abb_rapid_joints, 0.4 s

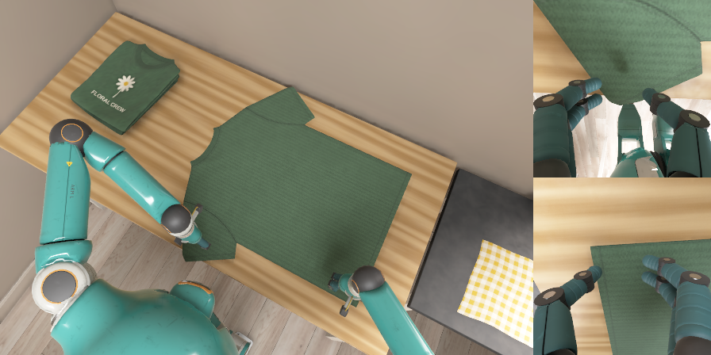R joints 77 89 -75 122 87 -72 -39, 390 -329 858, 0 0 -100, -1 100 0, 50, tips 0 -34 145, 12 33 147, -12 33 147. L joints 106 62 -102 140 -101 66 12, 296 145 859, 0 0 -100, 1 -100 0, 51, tips 0 35 146, 12 -33 147, -12 -33 147. Torso joints 453. Base. Camera 184 -170 1958, 34 19 -92, 49 -87 0
T_ROB_R: MoveAbsJ [76.8,89.3,-74.7,121.6,86.8,-71.5,-39.0], vmax, fine, tool0;
T_ROB_R: g_MoveTo 50.2;
T_ROB_R: Set_thumb [0.0,-34.2,145.4];
T_ROB_R: Set_index [11.5,33.1,146.9];
T_ROB_R: Set_middle [-11.5,33.1,146.9];
T_ROB_L: MoveAbsJ [106.3,62.1,-102.1,140.2,-101.2,66.0,11.8], vmax, fine, tool0;
T_ROB_L: g_MoveTo 50.6;
T_ROB_L: Set_thumb [0.0,34.6,145.7];
T_ROB_L: Set_index [11.5,-33.1,146.8];
T_ROB_L: Set_middle [-11.5,-33.1,146.8];
Set_torso [453.2];
Set_base [0.0,0.0,0.0];

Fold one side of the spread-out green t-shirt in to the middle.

T_ROB_R: MoveAbsJ [74.1,87.6,-76.0,120.3,83.4,-68.8,-38.6], vmax, fine, tool0;
T_ROB_R: g_MoveTo 51.5;
T_ROB_R: Set_thumb [0.0,-34.5,145.4];
T_ROB_R: Set_index [11.5,33.0,147.0];
T_ROB_R: Set_middle [-11.5,33.0,147.0];
T_ROB_L: MoveAbsJ [103.6,59.2,-104.6,138.2,-106.3,64.4,13.8], vmax, fine, tool0;
T_ROB_L: g_MoveTo 51.8;
T_ROB_L: Set_thumb [0.0,34.4,145.7];
T_ROB_L: Set_index [11.5,-34.1,146.8];
T_ROB_L: Set_middle [-11.5,-34.1,146.8];
